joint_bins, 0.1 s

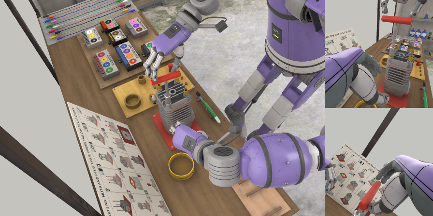R joints 148 18 -115 119 56 -67 106, 498 40 349, 31 5 -95, 94 14 31, 56, tips 15 11 124, 24 83 125, 6 83 125, -10 40 66. L joints 77 54 -55 81 123 -71 -27, 487 178 213, -40 -48 -78, -64 76 -13, 49, tips 15 -15 124, 24 -78 126, 6 -79 125, -10 -41 66. Torso joints 466. Base. Camera 678 537 891, -18 -57 -80, -89 43 -11

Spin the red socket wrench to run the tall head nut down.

124 124 127 114 128 134 121 152 128 128 128 128 128 128 128 128 128 128 128 128 128 128 128 128 128 128 128 130 128 128 128 128 128 128 128 128 128 128 128 128 128 128 128 128
